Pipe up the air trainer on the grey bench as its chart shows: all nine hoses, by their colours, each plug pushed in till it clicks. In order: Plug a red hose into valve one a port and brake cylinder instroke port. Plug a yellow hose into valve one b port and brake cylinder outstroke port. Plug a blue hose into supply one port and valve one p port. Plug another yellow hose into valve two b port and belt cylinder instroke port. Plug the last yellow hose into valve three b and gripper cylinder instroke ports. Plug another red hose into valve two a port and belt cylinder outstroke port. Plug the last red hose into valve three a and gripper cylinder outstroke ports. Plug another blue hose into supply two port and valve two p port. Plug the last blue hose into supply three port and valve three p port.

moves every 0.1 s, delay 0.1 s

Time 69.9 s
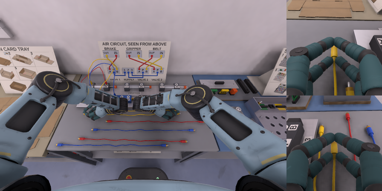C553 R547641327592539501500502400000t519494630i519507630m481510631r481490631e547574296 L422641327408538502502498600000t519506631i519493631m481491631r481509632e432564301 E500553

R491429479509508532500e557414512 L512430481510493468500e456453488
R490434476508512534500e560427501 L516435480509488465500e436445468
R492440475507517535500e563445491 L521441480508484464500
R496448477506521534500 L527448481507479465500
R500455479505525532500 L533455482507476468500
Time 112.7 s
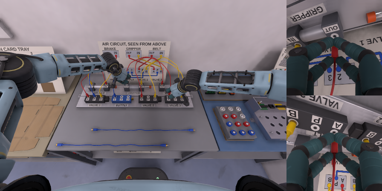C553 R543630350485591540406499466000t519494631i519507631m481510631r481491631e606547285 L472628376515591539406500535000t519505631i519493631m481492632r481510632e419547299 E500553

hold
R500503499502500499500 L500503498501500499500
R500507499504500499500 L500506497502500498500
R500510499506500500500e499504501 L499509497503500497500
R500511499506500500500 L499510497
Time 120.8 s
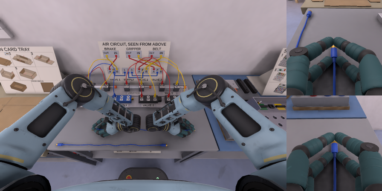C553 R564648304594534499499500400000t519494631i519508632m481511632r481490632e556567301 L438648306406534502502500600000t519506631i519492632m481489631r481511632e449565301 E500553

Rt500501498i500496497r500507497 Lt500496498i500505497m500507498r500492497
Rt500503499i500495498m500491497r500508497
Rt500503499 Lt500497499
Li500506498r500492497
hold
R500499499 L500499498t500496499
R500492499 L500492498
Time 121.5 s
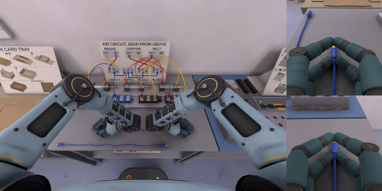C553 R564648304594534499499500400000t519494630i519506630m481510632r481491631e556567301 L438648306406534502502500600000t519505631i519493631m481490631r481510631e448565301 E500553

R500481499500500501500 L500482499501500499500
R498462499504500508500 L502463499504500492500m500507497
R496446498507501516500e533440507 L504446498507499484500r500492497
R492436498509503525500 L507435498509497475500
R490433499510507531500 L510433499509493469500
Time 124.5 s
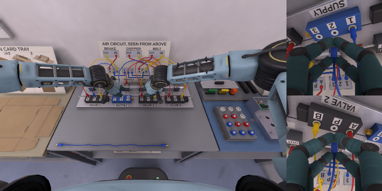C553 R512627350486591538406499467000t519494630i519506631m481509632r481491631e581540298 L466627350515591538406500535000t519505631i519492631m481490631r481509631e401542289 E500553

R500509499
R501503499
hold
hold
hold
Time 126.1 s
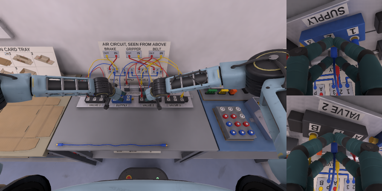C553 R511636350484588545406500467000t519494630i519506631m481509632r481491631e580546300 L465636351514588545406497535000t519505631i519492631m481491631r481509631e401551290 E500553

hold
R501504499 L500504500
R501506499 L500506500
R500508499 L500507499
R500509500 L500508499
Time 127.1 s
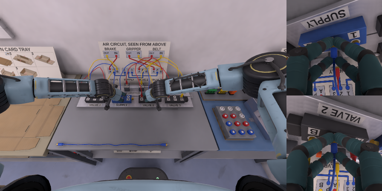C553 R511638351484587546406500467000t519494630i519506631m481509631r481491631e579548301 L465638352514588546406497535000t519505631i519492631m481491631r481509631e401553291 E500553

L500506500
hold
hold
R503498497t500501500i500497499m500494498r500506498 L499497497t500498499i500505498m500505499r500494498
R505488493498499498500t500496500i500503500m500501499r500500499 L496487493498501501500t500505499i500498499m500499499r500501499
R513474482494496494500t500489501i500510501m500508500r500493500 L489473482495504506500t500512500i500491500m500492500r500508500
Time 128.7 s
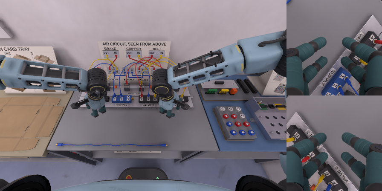C553 R540618313545589502446529421022t519481631i519519631m481520631r481481631e577527297 L439618314454589503448470580023t519520631i519480631m481481631r481519631e401534288 E500553

R533513441475479464500 L470512442474520536500
R529521443475479464500 L474520443475520536500
R524528445475479464500 L479527445475520536500
R517537451476480465500 L485536451476520535500
R511543458477481467500 L490542459477519532500
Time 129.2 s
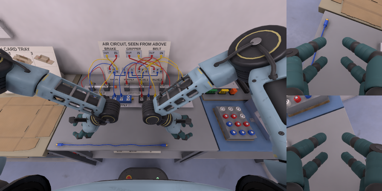C553 R551625292579561495480518404022t519481631i519519631m481520631r481481631e563535301 L429624294420560495481482597023t519520631i519480631m481481631r481519631e413539296 E500553

R505541471482485475500e448561495 L496540471482515524500
R502534482488489483500 L499533482488510516500
R500521490 L501522490
R500511495
L501504498499501501500
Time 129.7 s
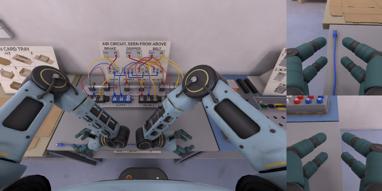C553 R553638283594534500500501400022t519481631i519519631m481520631r481481631e544557300 L427637285406534500500499600023t519520631i519480631m481481631r481519631e432559302 E500553

hold
hold
hold
B500501500
B500509500
B500523500
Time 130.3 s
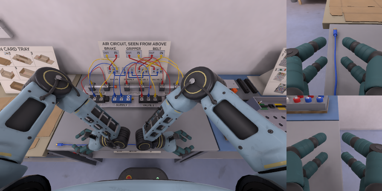C553 R553639283594535500500501400022t519481631i519519631m481520631r481481631e543558300 L426637285406534501501500600023t519520631i519480631m481481631r481519631e433560302 E500553

L497501499 B500536500
B500545500
B500549500
B500545500
B500535500
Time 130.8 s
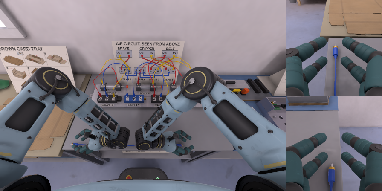C553 R554638283594534500500501400022t519481631i519519631m481520631r481481631e547558300 L427638285406534501501500600023t519520631i519480631m481481631r481519631e436560302 E500553

B500520500
hold
hold
hold
hold
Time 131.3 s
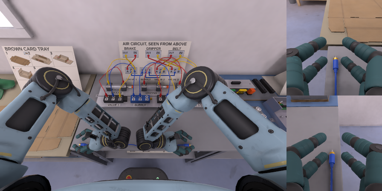C553 R553639283594535500500501400022t519481631i519519631m481520631r481481631e543558300 L427637285406534501501500600023t519520631i519480631m481481631r481519631e433561302 E500553

hold
hold
hold
hold
R502504501t500504500i500496500m500495500r500504500 L502504500t500495500i500505500m500504500r500496500
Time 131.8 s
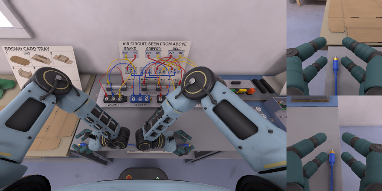C553 R553639283594535500500501400022t519481631i519519631m481520631r481481631e543558300 L427638285406534501501500600023t519520631i519480631m481481631r481519631e433560302 E500553

R501509502t500502500i500495499m500495499r500505499e506510500 L503510501t500497499i500504499m500504499r500496499
R501515503500501500500t500504500i500496500m500496500r500504500e509519499 L503517502500501500500t500496500i500504500m500504500r500496500
R501520502i500496499m500496499r500504499e506524497 L503521502t500497499i500504499m500504499r500496499
R502520502t500499500i500501500m500501500r500499500 L502520501t500501500i500499500m500499500r500501500
R501517500t500503499i500495499m500495499r500505499 L501518500t500497499i500505499m500504499r500495499
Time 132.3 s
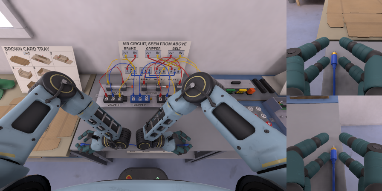C553 R553643284594534499499501400013t519485631i519515631m481515631r481486631e545563300 L427643286406534501501500600013t519515630i519485630m481485630r481515630e435564301 E500553

R500512499t500500501i500501501m500501501r500499501 L500513499t500501500i500499500m500499500r500501500
R500508499t500501501e503510498 L500509499t500497500i500505499m500505499r500495499
R500505499e504508499 Lt500498500
Ri500501500m500501500r500499500
Lt500502501i500497501m500497501r500503501
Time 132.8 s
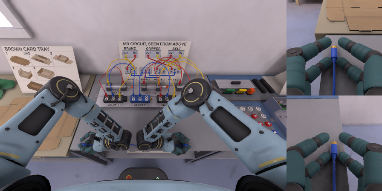C553 R553648284594534499499501400013t519485632i519515631m481515631r481485631e546568299 L427648286406534501501500600008t519513630i519489630m481489630r481511630e437568301 E500553

Rt500506500i500495500m500495500r500505500 Lt500497501i500502502m500502502r500498502
Li500502501m500502501r500498501
R500500499500500500500t500507499i500495500m500495500r500505500 Lt500495500
Rt500507500i500495500m500494500r500506500 Lt500495500i500505500m500505500r500495500
Rt500505500i500495500m500493499r500506500 Lt500495500i500505500m500501500r500499500
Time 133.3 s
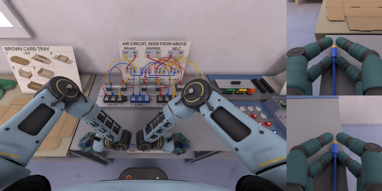C553 R553648284594534499499500400002t519492631i519510631m481513632r481489631e546568299 L427647286406534501501500600002t519509631i519490631m481489631r481510631e437568301 E500553

Rt500503500i500495500m500495499r500501500 Lt500496500
Rt500502498i500497498m500494497r500504498 Lt500498499i500503499m500505498r500495498
Rt500503498i500495497m500492496r500506497 Lt500498498i500504497m500506497r500494497
hold
Lt500496498i500506497m500508497r500492497
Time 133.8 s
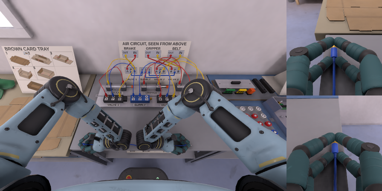C553 R553648284594534499499500400000t519495631i519508631m481511632r481491631e546568299 L427647286406534501501500600000t519506631i519493631m481490631r481509631e436568301 E500553

Rt500504498i500495498m500492497r500506497 Li500505498
Lt500496499
hold
R501500500
R501497500t500503499 L501497499
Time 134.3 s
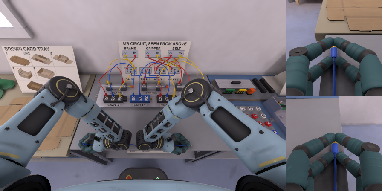C553 R553648284594534499499500400000t519495631i519508631m481511631r481492631e546568299 L427647286406534501501500600000t519506631i519493631m481490631r481509631e436568301 E500553

R501489500 L501489499
R500475499501500503500 L501475499501500497500
R498456498505500511500 L503456498505500489500
R495441499508501520500 L506441499508499481500
R492434502510504528500 L509434502510496473500
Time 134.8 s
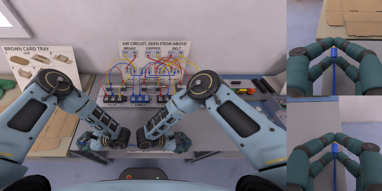C553 R553639284591541501499503400000t519495631i519508631m481511631r481491631e549562300 L428639285408540502502497600000t519506631i519493631m481490631r481509631e433562302 E500553

R490434506510508532500e561422498 L513434507510492468500
R490438513509512534500 L517439513509488465500
R492445518508516534500 L522446518508484466500
R496451522507521533500 L527452522507480467500
R501458524507524531500 L533458524507476469500
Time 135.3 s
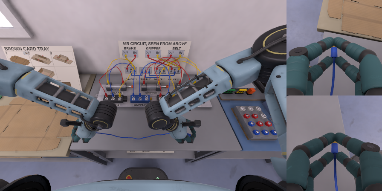C553 R549614290561579496478512403000t519495631i519508631m481511631r481491631e580530297 L436614291438579497480488597000t519506631i519493631m481490631r481509631e404532290 E500553

R504464525507527528500 L538463526507473471500
R507469525508529526500 L541468526507471474500
R508473524509530524500 L543473525509470475500
R510478523510531523500e549504459 L545478524510469477500e498495496
R512482522510532521500 L547482523510468478500e501495500
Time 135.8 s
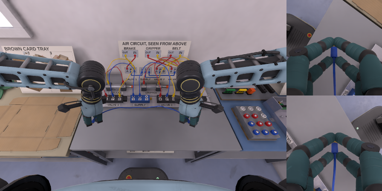C553 R550602299528595489443507418000t519495631i519508631m481510631r481491631e602527284 L451603300470595490445492583000t519506631i519493631m481490631r481509631e397529283 E500553

R514486523509533520500 L549486524509467478500e505497504
R517490527508533520500 L552490528508466479500
R521493533508533519500 L555493534508466479500
R527497539508531518500 L558497540508468480500
R535502544511525515500 L559502545511474483500
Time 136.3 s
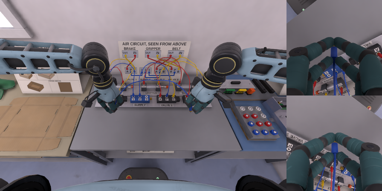C553 R555598310496600495412494452000t519495631i519508631m481510631r481491631e617533269 L471599311501600495413503550000t519506631i519493631m481490631r481509631e400528285 E500553

R543509549515516510500 L559509550515483488500
R548517553518508505500 L557517553518492493500
R549528554521503501500 L553528555521497496500
R546537554522501500500 L547537555522499497500e551513524
R541546553522500499500 L541546553523500498500
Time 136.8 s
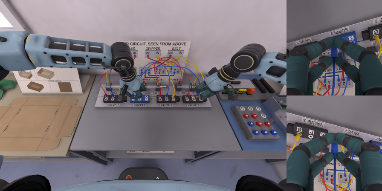C553 R572604331484597517406491468000t519495631i519508631m481510631r481491631e623541259 L494605332513598516406506534000t519506631i519493631m481490631r481509631e416530295 E500553

R533551548520500498500 L533552548521500498500
R522555539516500498500 L523555540517500499500
R512552528512500498500 L513552529512500499500
R504541516507499499500 L506541517
R500527506 L502528507
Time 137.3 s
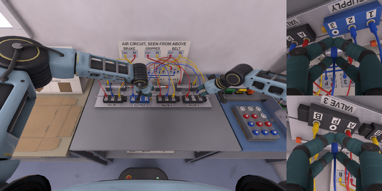C553 R583625348486591538406499467000t519495631i519508631m481510631r481491631e622546262 L505625349513592537406500535000t519506631i519493631m481491631r481509631e432540302 E500553

R498514501 L500515501
hold
hold
hold
hold
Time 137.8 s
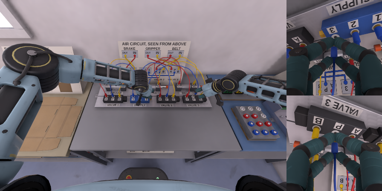C553 R583630350485591540406500466000t519495631i519508631m481510631r481491631e621548264 L505630351514591539406499535000t519506631i519493631m481491631r481509631e435544303 E500553

hold
hold
hold
R498498499
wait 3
R498502498502500501500 L498502499501501499500
R498506498503500501500 L497505499503501499500
R498509498504500501500 L496508498504500498500e494511500
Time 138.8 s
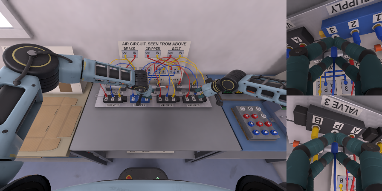C553 R583630350485590540406500466000t519495631i519508631m481510631r481491631e621548264 L505630351514591540406499535000t519506631i519493631m481491631r481509631e435545303 E500553

R499510498504500501500 L496509498e494514500
R499510498503500501500 L497510499e494515500
R499510498e499503500 L498509499502500499500e496515500
R499508499e498502504 L499508499e498515500
R499506499 L499506499e496513499
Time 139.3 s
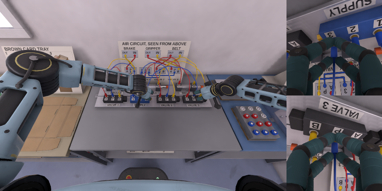C553 R583634350484588544406500466000t519495631i519508631m481510631r481491631e622550264 L505634351516589543406500535000t519506631i519493631m481491631r481509631e433549303 E500553

R499504499 L498504499500500500500e497509499
L498503499
R499502500500500500500
hold
hold
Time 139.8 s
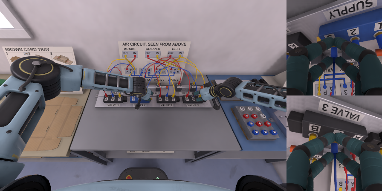C553 R583636350484588545406500466000t519495631i519508631m481510631r481491631e621550265 L505636351516588544406500535000t519506631i519493631m481491631r481509631e432553303 E500553

hold
R499503499 L499504500
R499505499 L499506500
R499507499 L499507500
R499508499 L499508499e499512499
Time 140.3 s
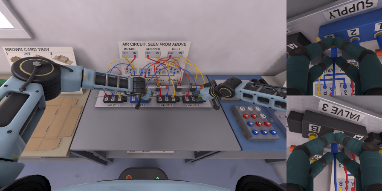C553 R583636350484588545406500466000t519495631i519508631m481510631r481492631e621551265 L505636351516588544406500535000t519506631i519493631m481491631r481509631e432553303 E500553

R500509499 L499510499e499514499
R500510500 L499511500e497515498
hold
hold
hold
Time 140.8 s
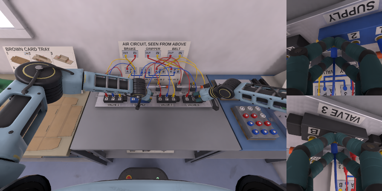C553 R583637351483587545406500466000t519495631i519508631m481510631r481492630e621551267 L505637352516588544406500535000t519506631i519493631m481491631r481509631e431556303 E500553

hold
hold
R500497497t500502499i500496498m500494498r500505499 L498498498t500498499i500504498m500506498r500494498
R501488493t500496500i500502499m500500499r500499500 L495488494t500504499i500498499m500500499r500500499
R501474482499498499500t500489500i500509500m500507500r500492500 L485474483499502501500t500511500i500491500m500493500r500507500
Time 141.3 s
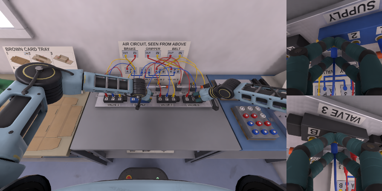C553 R583637351483588545406500466000t519495631i519508631m481510631r481491630e621551266 L505637352517588544406500535000t519506631i519493631m481491631r481509631e431557303 E500553

R500460470499495499500t500486500i500512500m500509500r500490500 L473461470499505501500t500513501i500488501m500491500r500510500
R496456459499492499500i500510501 L457457459499508500500t500510501m500491500r500510501
R493461454498490499500 L445462455498511500500e435470473
R488470456498489499500 L436471456498511501500m500498500r500503500e430475463
R485478458497489499500 L432479459497511501500e431481454
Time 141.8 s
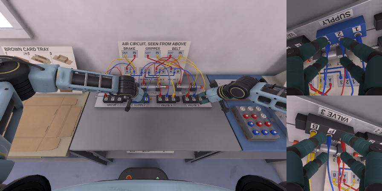C553 R583625339482588543408500460022t519481631i519519631m481519631r481482631e626550251 L493625340519589542409500542021t519519631i519482631m481481631r481518631e414548298 E500553

R482485460498490499500r500499500 L429485460497510501500e431491443
R480490461498491499500 L426490461497508501500e434498433
R477494462498492499500 L424495462498507501500e439505423
R475497464498493499500 L424498464498506501500e445514413
R475501466 L426502466499505500500e457523407
